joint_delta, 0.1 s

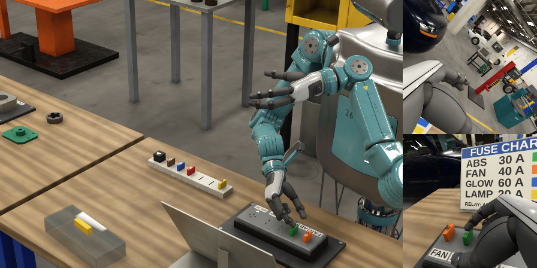R joints 21 27 -44 117 38 -44 53, 399 32 76, -13 77 -63, 97 23 8, 25, tips 15 20 125, 20 76 126, 6 44 74. L joints 74 12 -53 131 11 -96 146, 474 -43 442, 51 -85 -10, -84 -52 15, 96, tips 15 12 123, 21 -106 124, 4 -106 125. Torso joints 338. Base. Camera 1403 937 1035, -54 -70 -47, -79 61 0

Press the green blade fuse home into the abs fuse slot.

R502497493484501479502497t500499500i493494499m500499500 L501500502497502502499500 T499 B500500500
